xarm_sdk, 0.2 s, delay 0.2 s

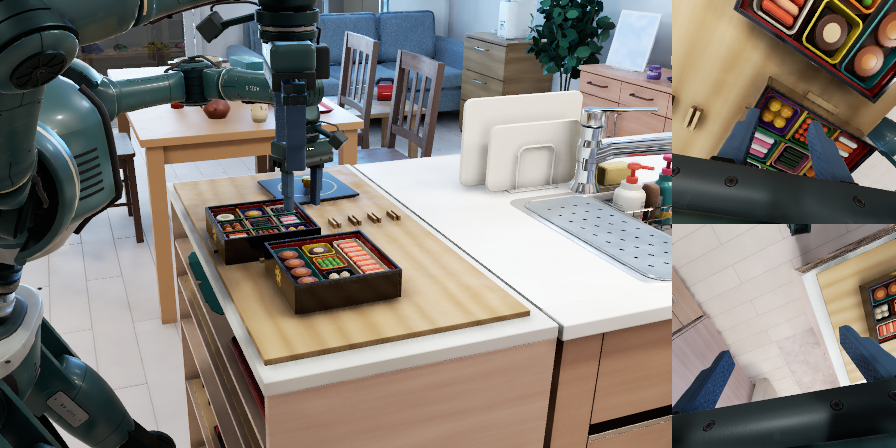R 391 -274 358, 0 0 -100, 0 100 0, 110. L 465 207 115, -2 -2 -100, -88 -48 2, 50. Base. Camera 300 -1109 590, 16 92 -37, 99 -17 0
right.set_servo_cartesian([391.1, -273.9, 358.1, 180.0, -0.1, 180.0])
right.set_gripper_position(850)
left.set_servo_cartesian([465.4, 207.0, 114.7, 178.7, -0.4, -61.4])
left.set_gripper_position(390)
base.move(0.0, 0.0, 0.0)

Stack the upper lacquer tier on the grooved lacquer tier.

right.set_servo_cartesian([391.5, -273.4, 359.4, 180.0, 0.0, 180.0])
left.set_servo_cartesian([480.6, 170.9, 117.0, 175.2, -0.8, -24.3])
base.move(0.1, 0.0, 0.0)
